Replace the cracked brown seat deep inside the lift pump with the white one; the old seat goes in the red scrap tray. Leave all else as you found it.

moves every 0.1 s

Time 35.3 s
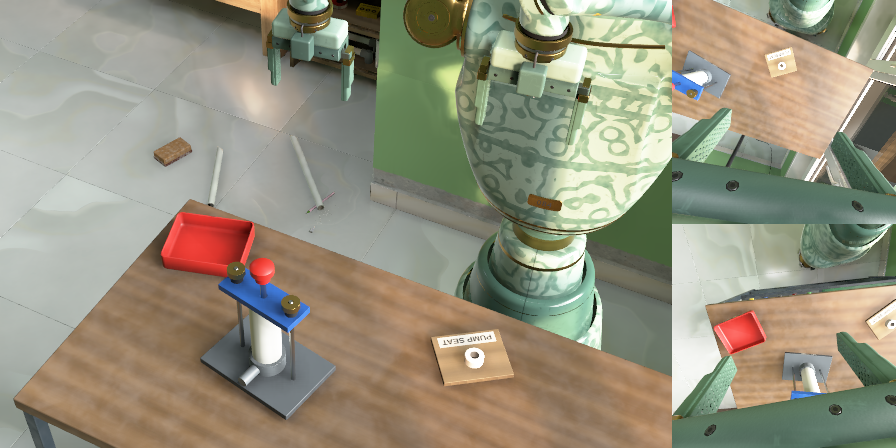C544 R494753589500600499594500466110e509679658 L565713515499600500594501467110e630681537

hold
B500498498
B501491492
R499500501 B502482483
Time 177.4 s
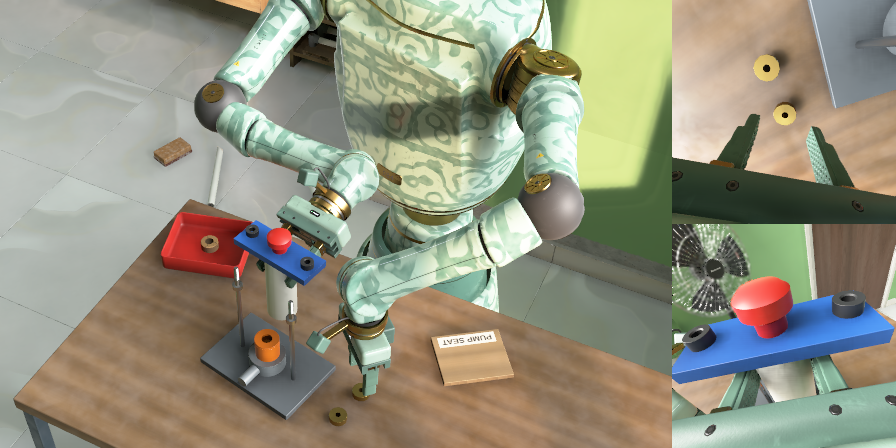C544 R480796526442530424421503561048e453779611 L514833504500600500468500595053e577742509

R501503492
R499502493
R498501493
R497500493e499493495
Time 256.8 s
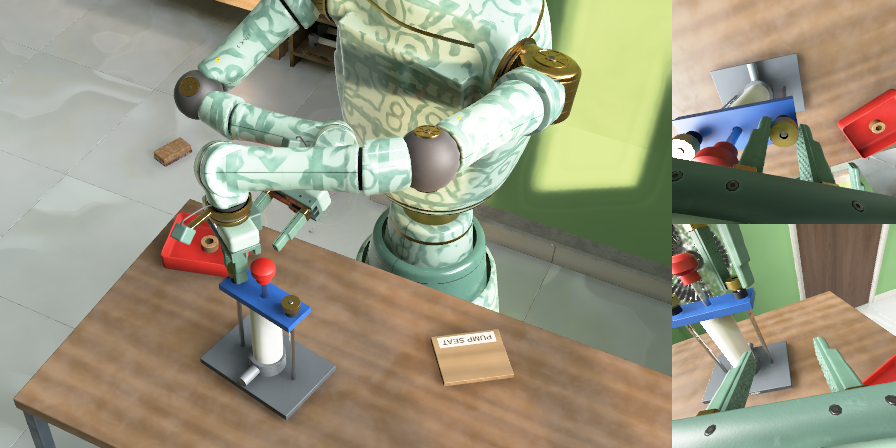C544 R471805557442530425421503562064e441790634 L464796527502600501462500593029e535738529

L500500500501554501500
L500500500501555501500
L500500500501555500500e500499501
L500500500501555500500
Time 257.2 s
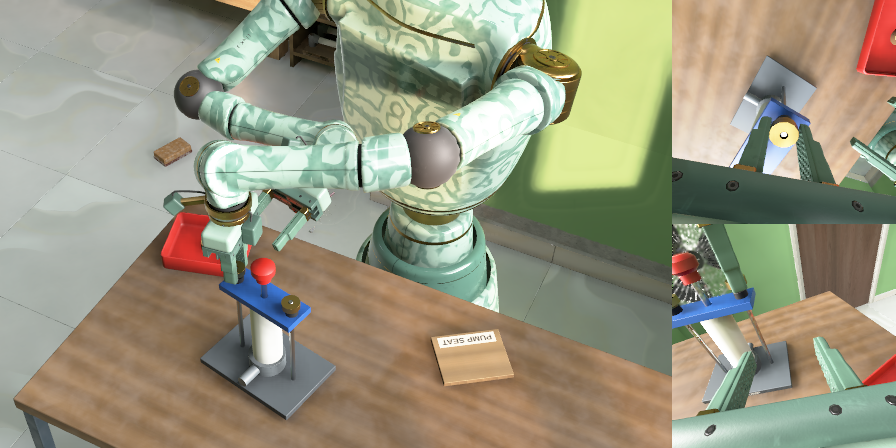C544 R471805557442530425421503562064e441790634 L464796527502600500542499591029e535737530

L500500501501555501500
L500500500501555501500
L501500500501554500500
L501500500501555500500
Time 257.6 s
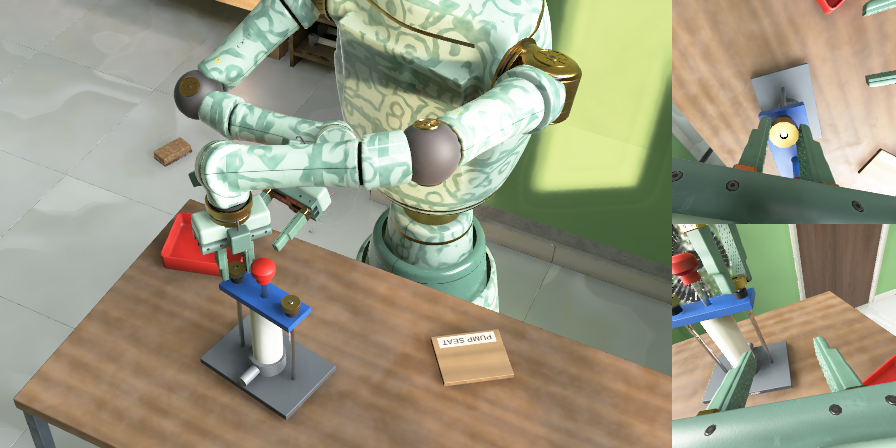C544 R471805557442530425421503562064e441790634 L464796528501600501595499530029e535735530

L501500500501555500500
L501500500501554500500
L501500500501554500500
L501500500500546500500
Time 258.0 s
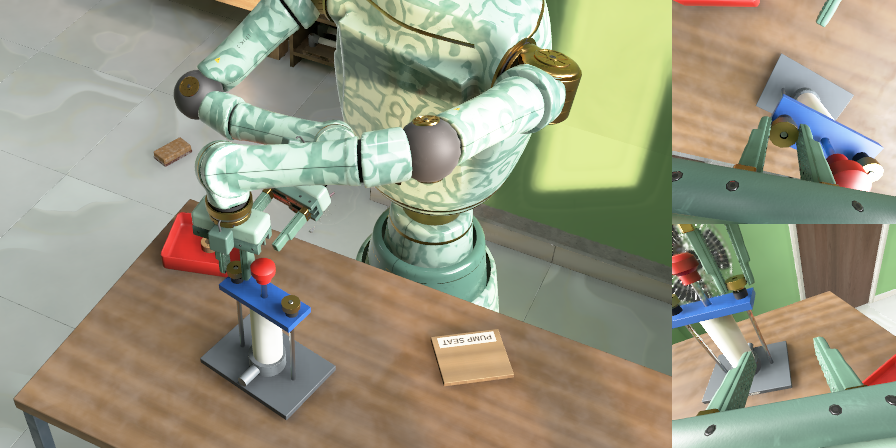C544 R471805557442530425421503562064e441790634 L464796528501600501588499453029e535734530

L501500500500526500500
hold
hold
L500500500500500500510
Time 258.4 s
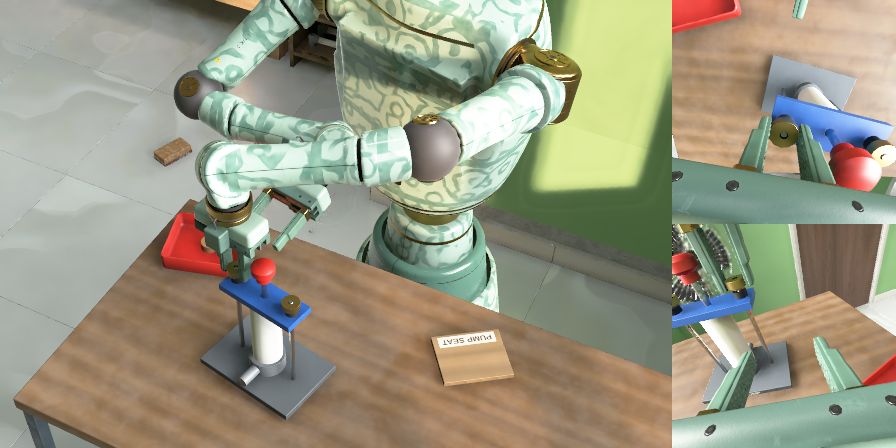C544 R471805557442530425421503562064e441790634 L464796528502600501581499441031e535734530

L500500500500500500506
L501500500500498500500
L500499500500481500500
L500499500500460500500
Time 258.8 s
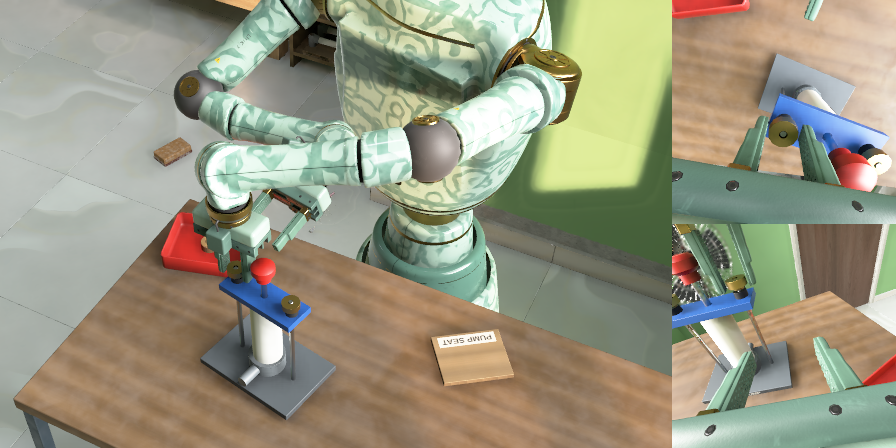C544 R471805557442530425421503562064e441790634 L464797527502600501591499458035e535734530

L500499500499448500500
L500500500499446500500
L500500501499446500500e500506498
L500499501499446500500
